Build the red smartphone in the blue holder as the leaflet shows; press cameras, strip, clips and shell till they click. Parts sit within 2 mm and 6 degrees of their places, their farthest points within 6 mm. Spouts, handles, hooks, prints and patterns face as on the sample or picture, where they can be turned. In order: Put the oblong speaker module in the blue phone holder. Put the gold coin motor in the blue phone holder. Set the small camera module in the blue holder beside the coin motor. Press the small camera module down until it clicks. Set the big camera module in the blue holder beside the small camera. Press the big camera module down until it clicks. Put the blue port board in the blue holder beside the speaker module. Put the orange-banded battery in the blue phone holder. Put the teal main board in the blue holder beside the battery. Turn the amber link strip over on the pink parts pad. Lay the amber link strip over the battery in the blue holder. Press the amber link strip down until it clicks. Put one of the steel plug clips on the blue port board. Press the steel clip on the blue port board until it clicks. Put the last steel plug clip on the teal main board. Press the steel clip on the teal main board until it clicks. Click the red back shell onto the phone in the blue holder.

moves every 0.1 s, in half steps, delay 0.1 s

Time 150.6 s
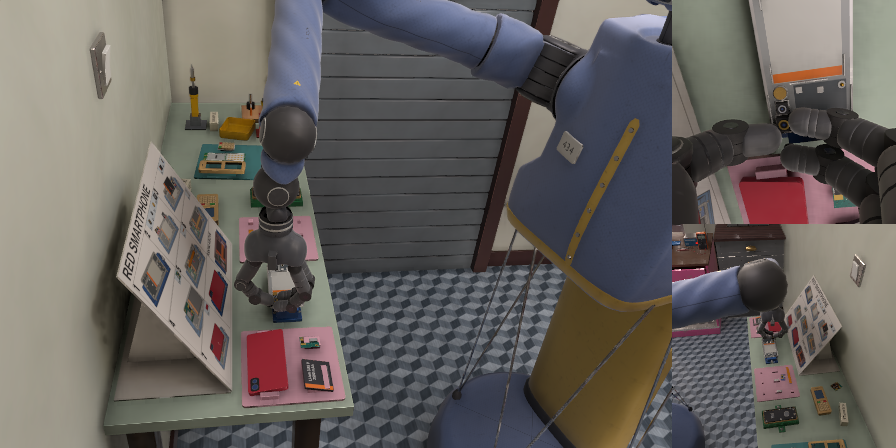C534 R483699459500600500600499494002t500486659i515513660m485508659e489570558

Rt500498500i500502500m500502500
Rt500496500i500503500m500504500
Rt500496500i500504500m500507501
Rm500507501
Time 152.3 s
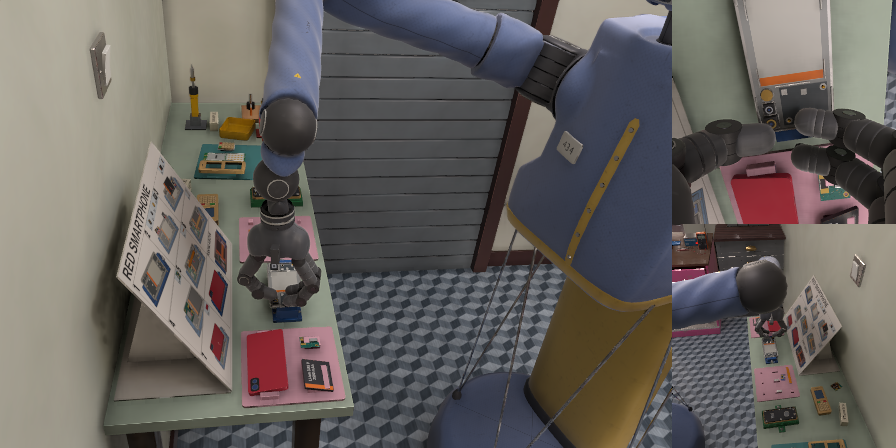C534 R486697460505600499600495494013t500482659i515517660m485517660e489570560

R511502504501500498500
R508500501501500498500
hold
R503498499
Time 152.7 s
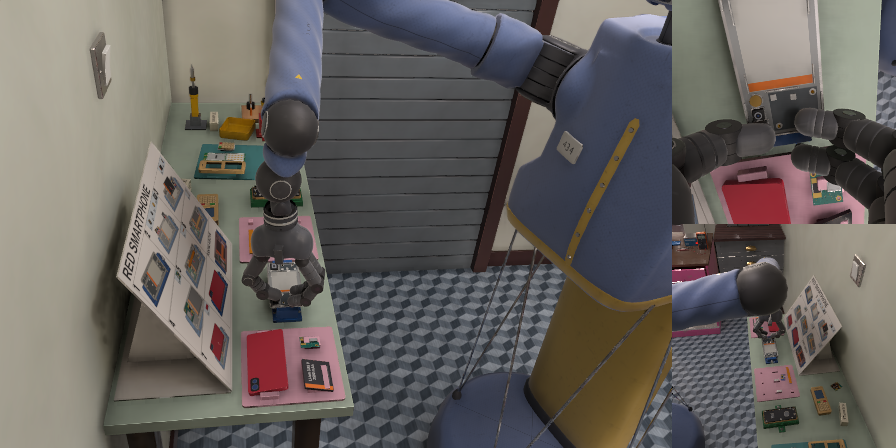C534 R488698460507600499600493494013t500482659i515517660m485517660e489571561

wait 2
R503500499
R503504499
R503506499
R503506499
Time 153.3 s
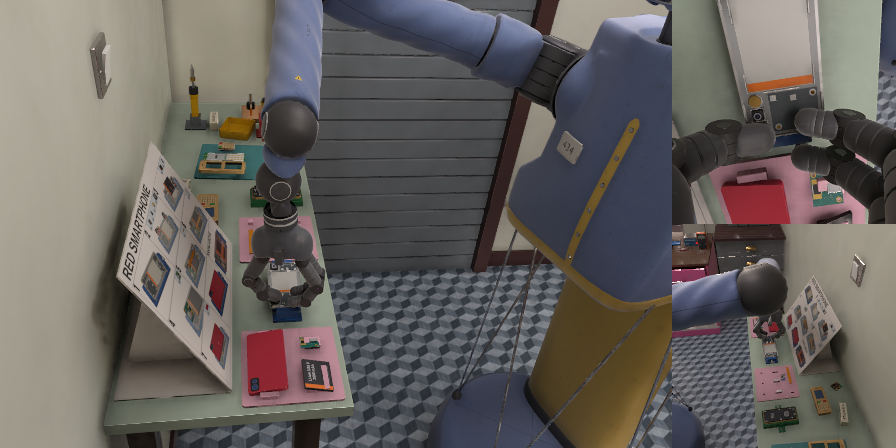C534 R488698460507600499600493494013t500482659i515517660m485517660e489571561

R503510499t500499500
R502512501
hold
R504508499t500498503
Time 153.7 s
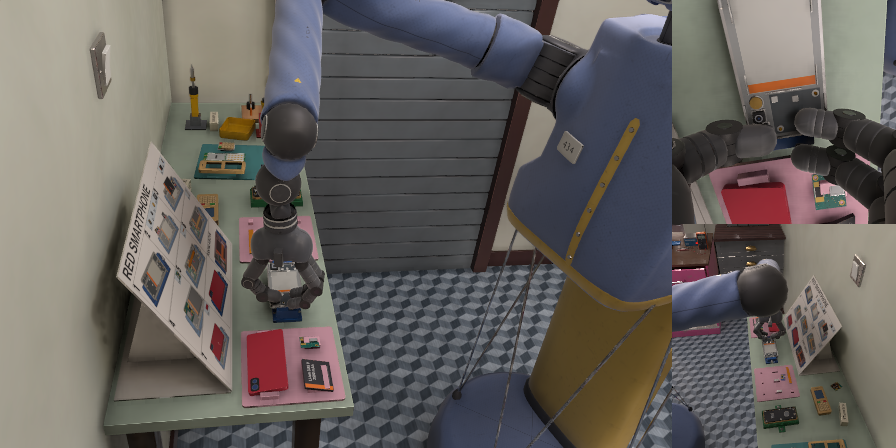C534 R487699460506600499600494494012t500483657i515517660m485517660e489572561

hold
Rt500497504
Rt500497505
R504500499
R504488501
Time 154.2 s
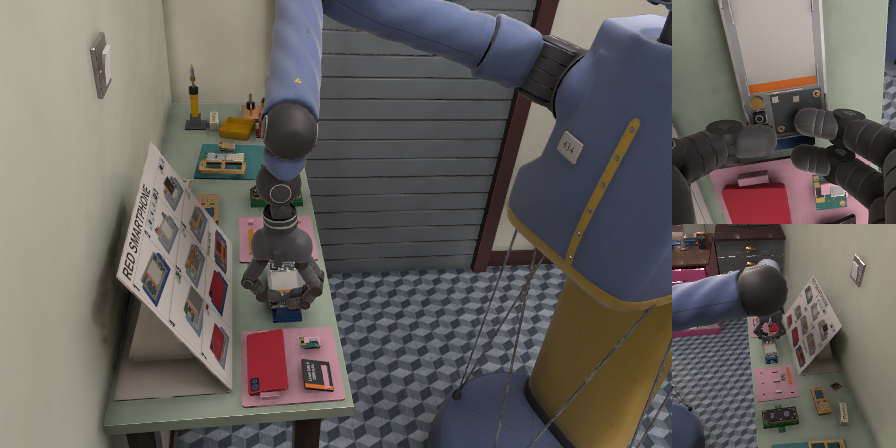C534 R487699460506600499600494493012t500483657i515517660m485517660e489572561

R499476515501504498500t500496505
R493464536498512499500t500498502e509482546
R485468565498526499500t500501499
R479482588500540500500t500502497
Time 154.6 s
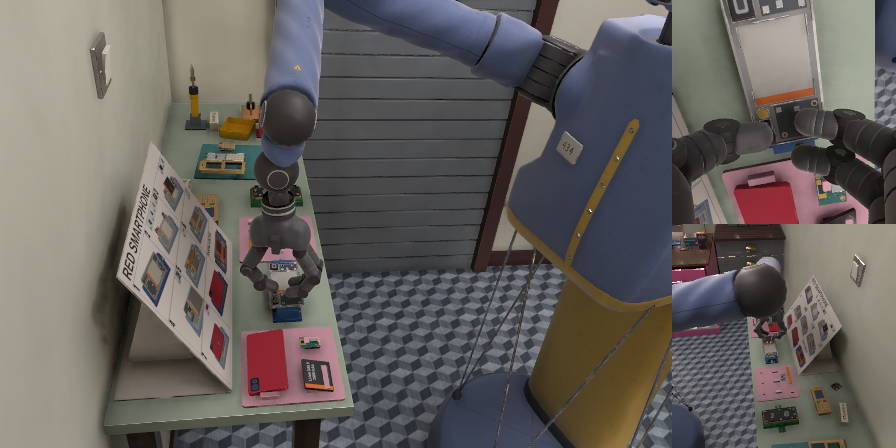C534 R486694466506600498599494487015t500480662i515517660m485517660e490569566

R471492604500548500500
R468496610499550502500e521518618
R469498614499552502500e529516619
R471496615499552502500e533522614
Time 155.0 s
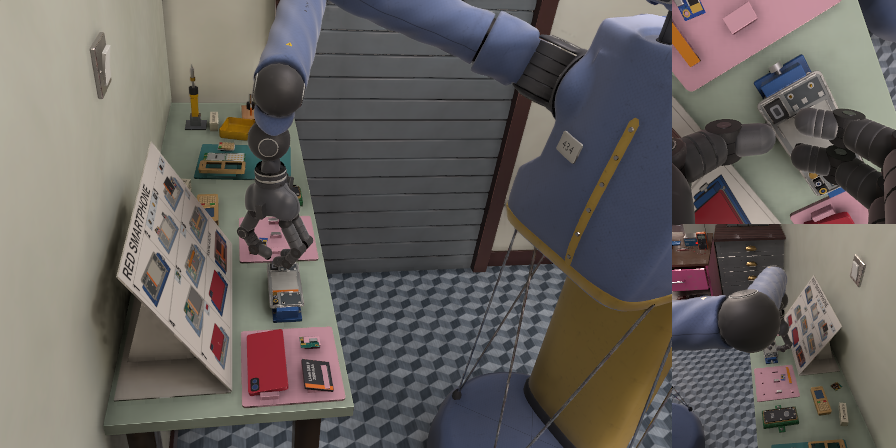C534 R480693485505600496590494458013t500482659i515517660m485517660e493572589

R470500611500550500500e535526609
R471504602500550500500e536526600
R478518584499550502500e531528579
R485532558499550502500
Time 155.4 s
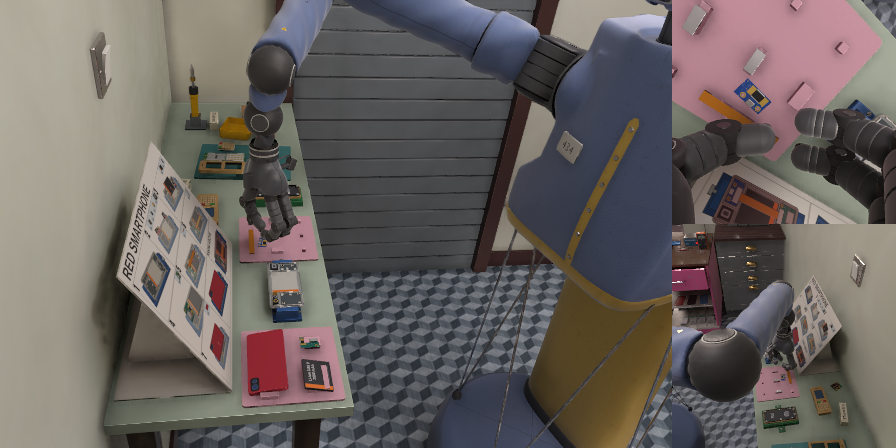C534 R473694512502600493564493424013t500482659i515517660m485517660e501576614

R493536531499540502500
R498532510502526501500
R503518499502514501500
R501504496
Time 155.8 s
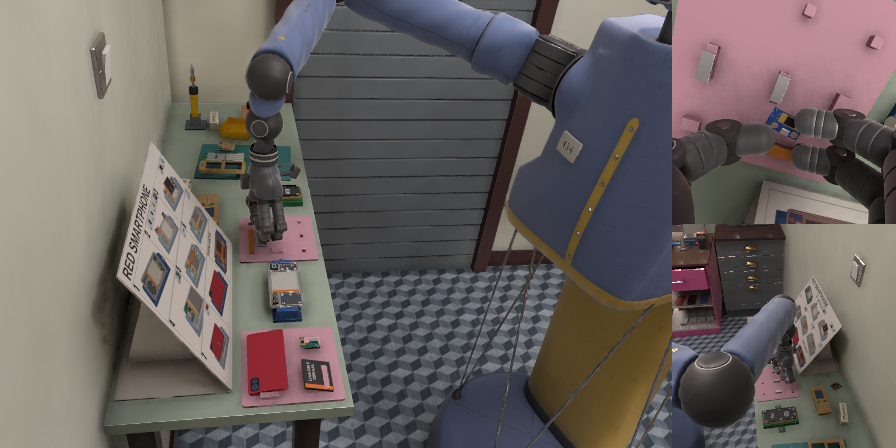C534 R471702518500600493543494410013t500482659i515517660m485517660e504582621

hold
hold
hold
R503500499501496496500
R503504497503492491500
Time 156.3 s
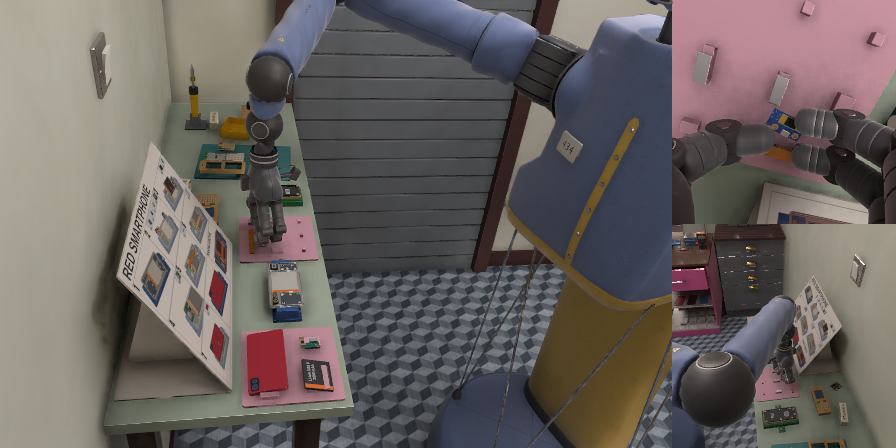C534 R471702518500600493542494409013t500482659i515517660m485517660e503582621

R503508497503494491500
R503508497
R503506499
R503506499
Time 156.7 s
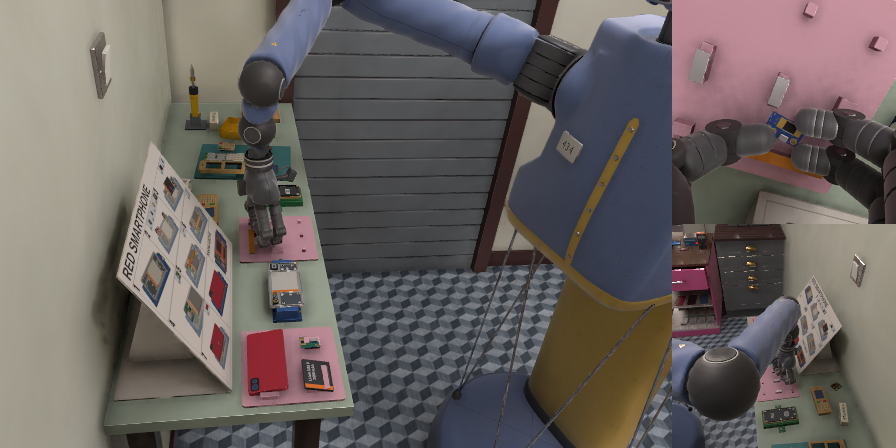C534 R471704518505600495545493411013t500482659i515517660m485517660e502583618

R503504499
hold
hold
hold
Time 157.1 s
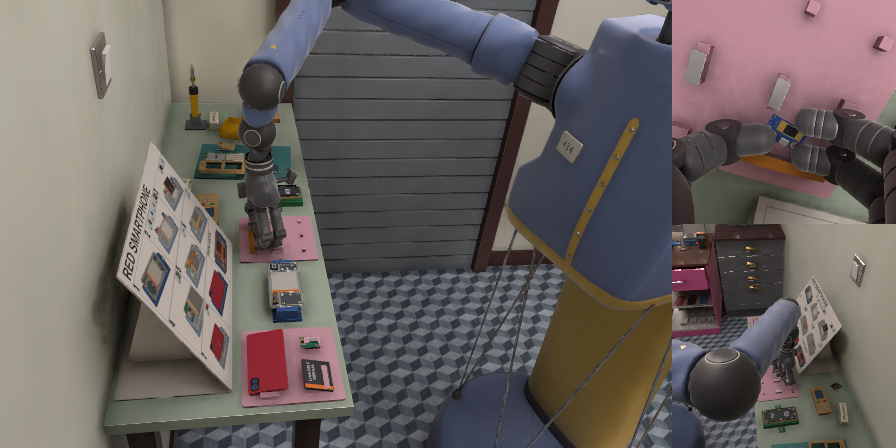C534 R471705518505600495545493411013t500482659i515517660m485517660e501584618

Rt500501500i500498500m500498500
Rt500505500i500495500m500495500
Ri500495500m500495500
Rt500505500i500495500m500495500
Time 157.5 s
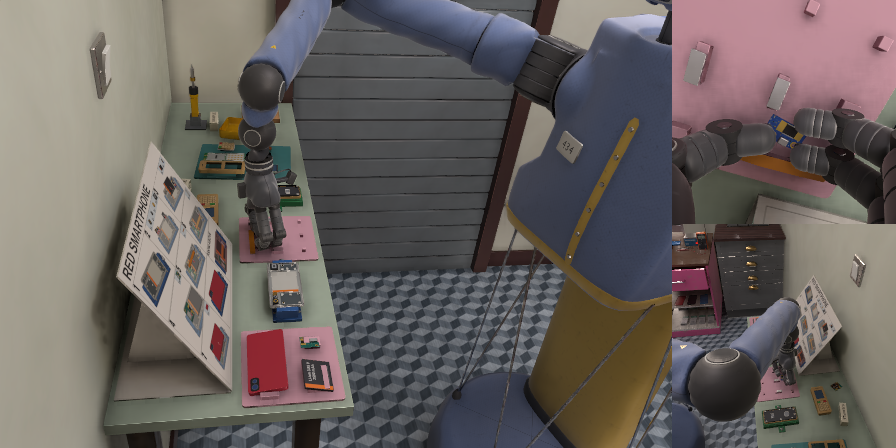C534 R471705518505600495545493411012t500482659i515516660m485516660e501583618

Rt500504500i500495500m500495500
Rt500504500i500495500m500495500
Rt500500499i500499499m500499499
Rt500501498i500500499m500498498
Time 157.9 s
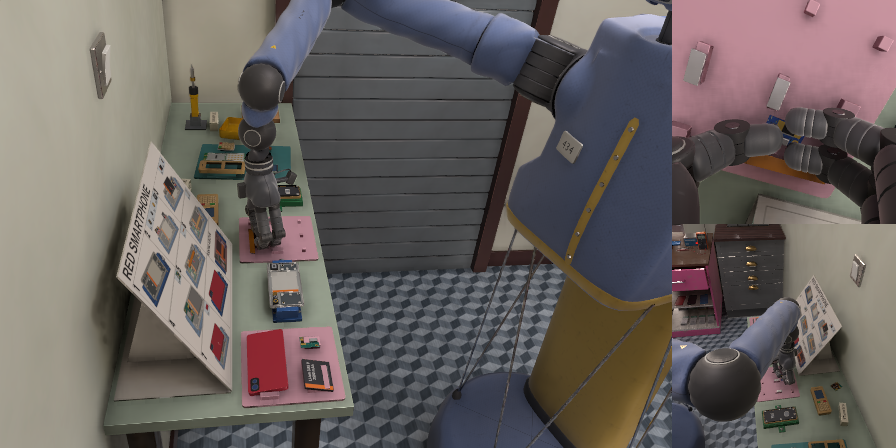C534 R471705518505600495545493411000t500488659i515509660m485511661e501583618

hold
Rt500503498i500498499m500496498
Rt500503499
hold
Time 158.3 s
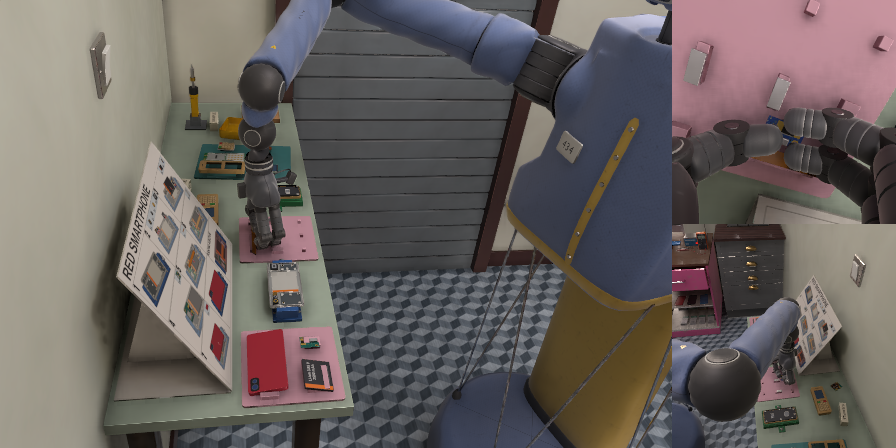C534 R471705518505600495545493411000t500487658i515509659m485511661e501584618

hold
R503492499
R503486499
R503480499
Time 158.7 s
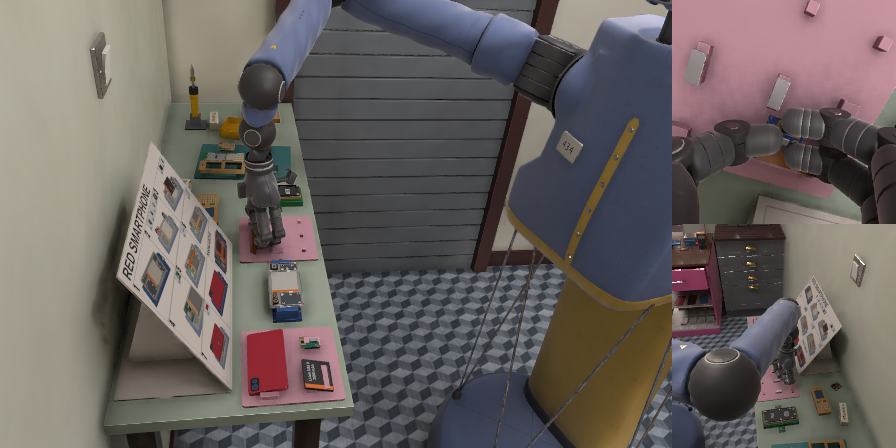C534 R471705518505600495545493411000t500488659i515507659m485511661e501583618

R503474499
R503476499
R503478499
R503476497500508500500e503490499
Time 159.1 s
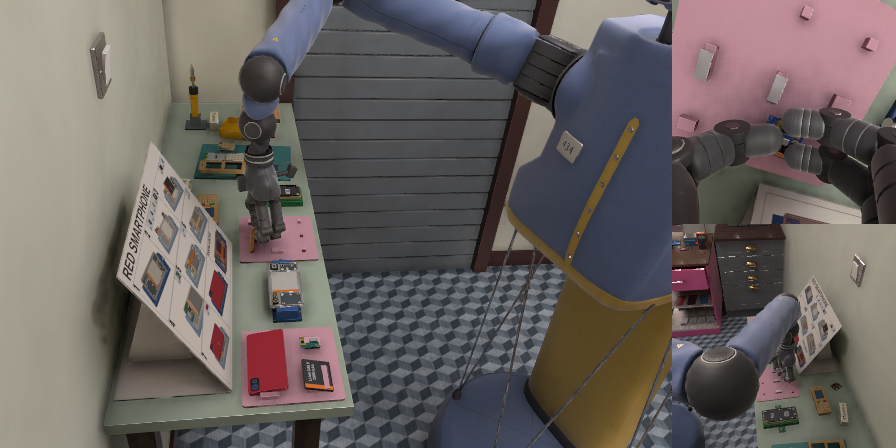C534 R471701518505600495545493411000t500488659i515507659m485511661e502582618

R505472493500518500500e504488501
R512470483500534500500e501494498
R519472471500550500500e496498492
R526480458500560500500e490498479
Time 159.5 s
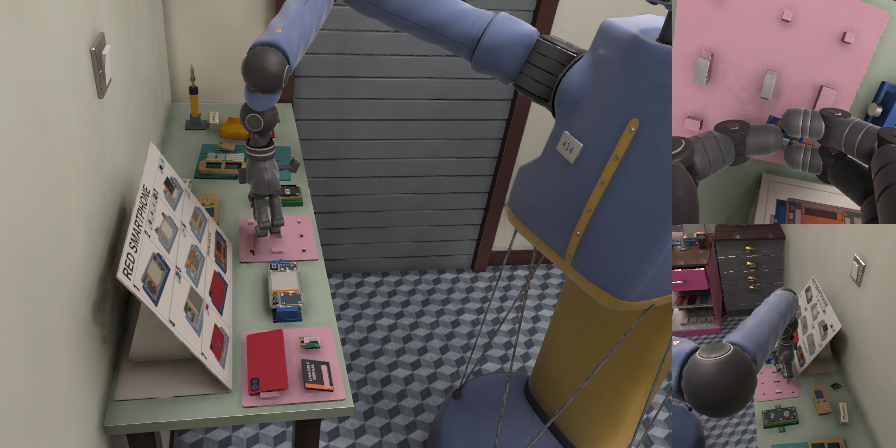C534 R472696516504600494532493405000t500488659i515507659m485511661e503579619

R532488448500564500500
R536492441500564500500
R540496438500564500500
R537498439500564500500e479504454
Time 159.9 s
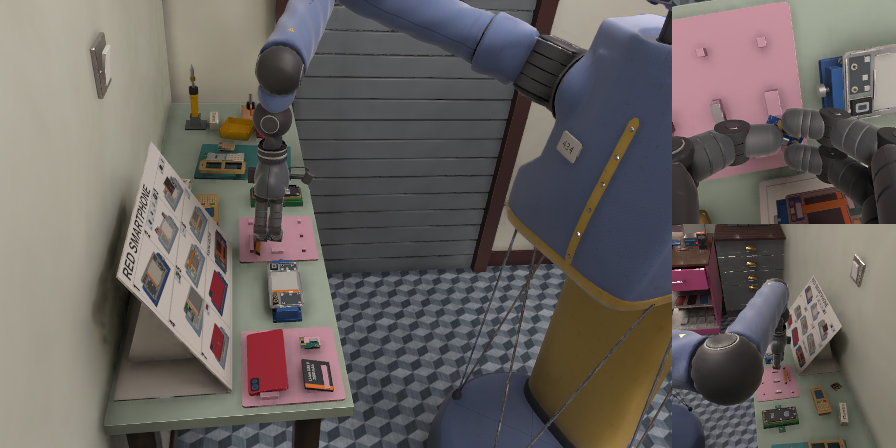C534 R478693505501600493486493401000t500488659i515507659m485511661e500579612

R535500445500566500500e481496453
R530502452500566500500e486476450
R526504458497564501500e490476456
R522508468497562501500e490498464
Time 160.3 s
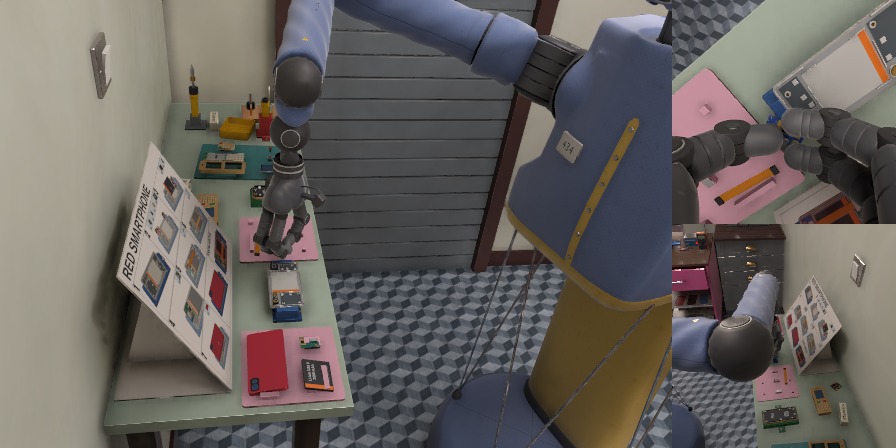C534 R485694494497600494442494419000t500488659i515507659m485511661e496576601

R516514478498556499500e489514477
R509514488498542499500
R504512495500528500500
hold
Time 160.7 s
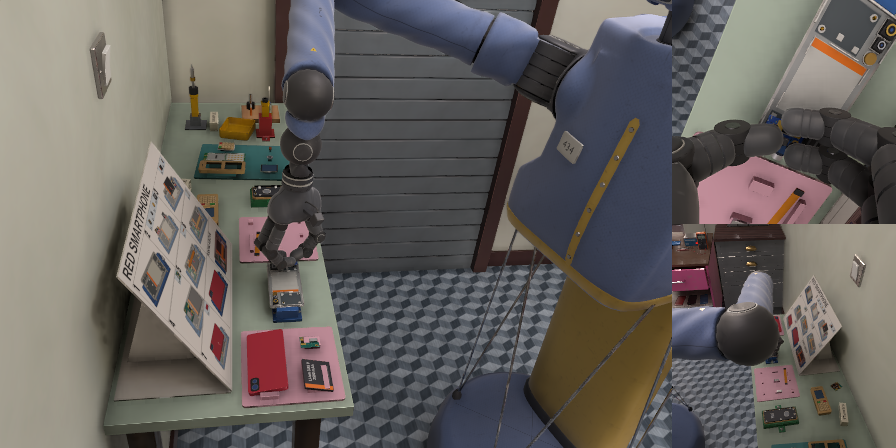C534 R488696489495600495416493446000t500488659i515507659m485511661e493576594

hold
hold
hold
hold
R500500500
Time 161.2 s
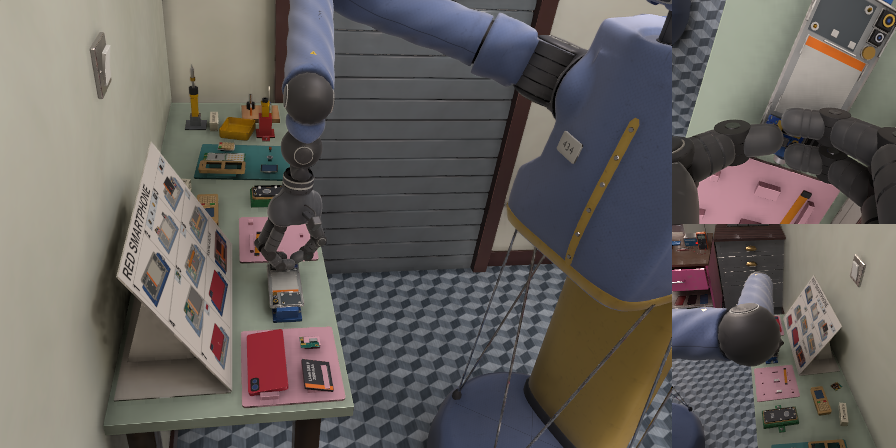C534 R488697488495600495412493453000t500488659i515507659m485511661e493577594

R499502502
R499502502
hold
R503500499
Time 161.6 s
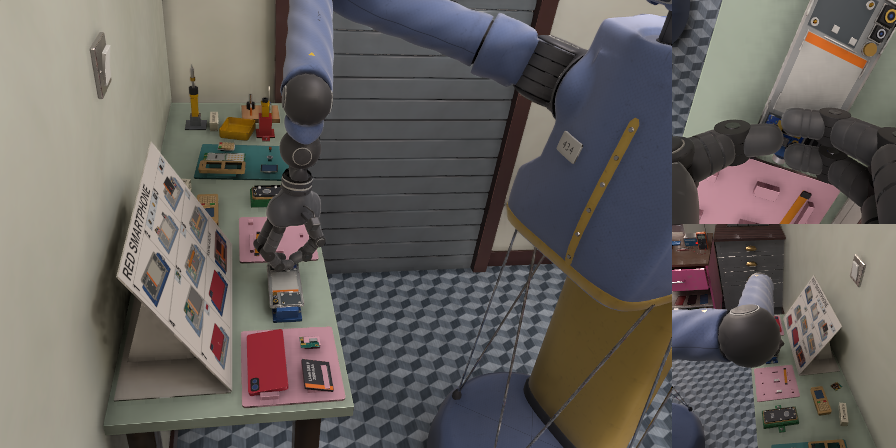C534 R487698489495600495412493453000t500488659i515507659m485511661e493577594

R503502499
R503504499
R503504499
R503504499
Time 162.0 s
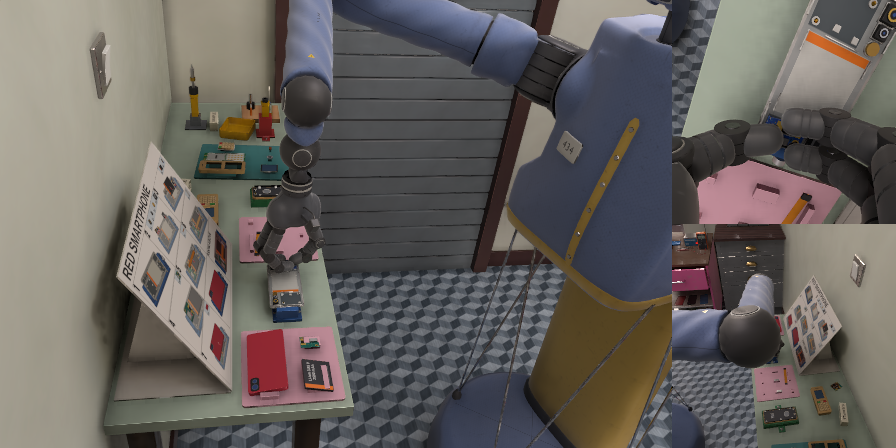C534 R487699489495600495412493453000t500488659i515507659m485511661e493578594

R503496499
hold
hold
hold
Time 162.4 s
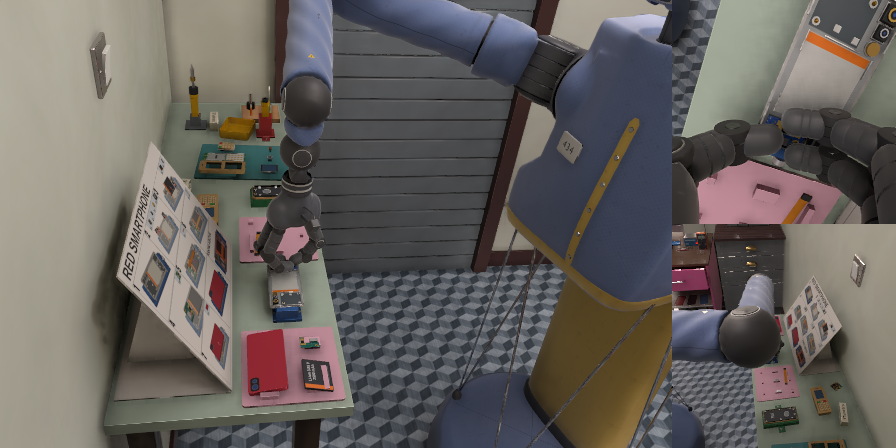C534 R487699489495600495412493453000t500488659i515507659m485511661e493578594

hold
Rt500502499m500495497
R503498499t500501499m500497498
Rt500501500m500499500
